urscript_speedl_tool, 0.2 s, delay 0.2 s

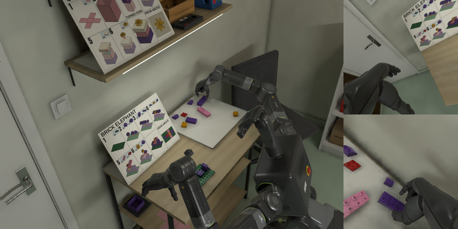R 120 1168 1712, 0 100 0, -84 0 54, 29, tips 15 17 124, 16 77 126, 6 44 74, -10 40 66, -21 39 60. L -105 986 793, 0 100 0, 91 0 -41, 96, tips 15 12 123, 21 -106 124, 4 -106 125, -13 -107 122, -28 -104 102. Base. Camera 2001, -4 61 79, 100 7 0

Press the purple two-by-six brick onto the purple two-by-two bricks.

speedl(in_tool([0.000, -0.004, 0.052, 0.00, 0.00, 0.00]), a=5) # right
rq_move(203) # right
set_thumb([0.000, 0.012, 0.000]) # right
set_index([0.000, -0.018, 0.000]) # right
set_middle([0.000, 0.000, 0.000]) # right
set_ring([0.000, 0.000, 0.000]) # right
set_little([0.000, 0.000, 0.000]) # right
speedl(in_tool([0.000, 0.000, 0.000, 0.00, 0.00, 0.00]), a=5) # left
rq_move(0) # left
set_thumb([0.000, 0.000, 0.000]) # left
set_index([0.000, 0.000, 0.000]) # left
set_middle([0.000, 0.000, 0.000]) # left
set_ring([0.000, 0.000, 0.000]) # left
set_little([0.000, 0.000, 0.000]) # left
set_base([0.000, 0.000, 0.00])
